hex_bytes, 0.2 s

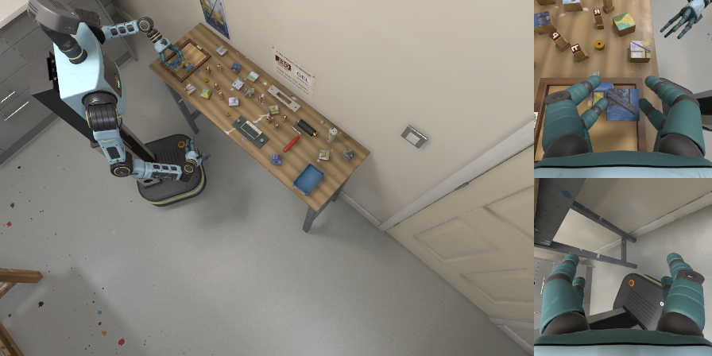R -457 1632 726, 8 54 84, 54 69 -49, 112, tips 19 -66 131, 19 66 131, -19 66 131, -19 -66 131. L -547 1419 1122, 51 71 -49, -69 -1 -72, 57, tips 19 36 131, 19 -37 131, -19 -29 132, -19 30 132. Base. Camera 2324, -5 95 32, 100 5 0

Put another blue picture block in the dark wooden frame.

8008008008008008000008008008008008008008008008008008008008008008008008008007C580080080080080080080080080080080080073697F7FB
